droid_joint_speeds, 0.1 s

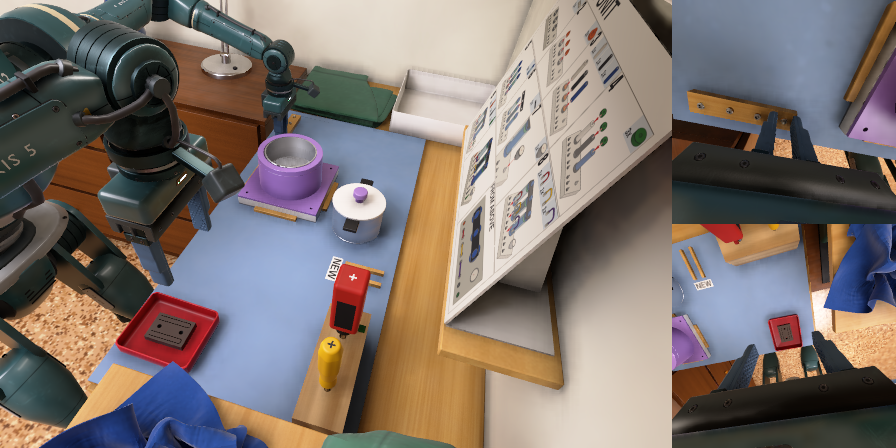R joints 115 22 -90 91 113 -98 71, 430 -49 293, 1 1 -100, 2 -100 0, 76. L joints 70 101 -88 99 91 -72 -2, 295 568 36, 0 1 -100, 0 -100 -1, 20. Torso joints 388. Base. Camera 663 -300 654, -15 68 -71, 96 28 7

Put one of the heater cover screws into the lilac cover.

[0.00, -0.01, 0.00, -0.01, 0.00, 0.00, 0.00, 0.31, 0.00, 0.00, -0.01, -0.01, 0.01, 0.01, -0.01, 1.00, 0.000, 0.000, 0.000, 0.00]
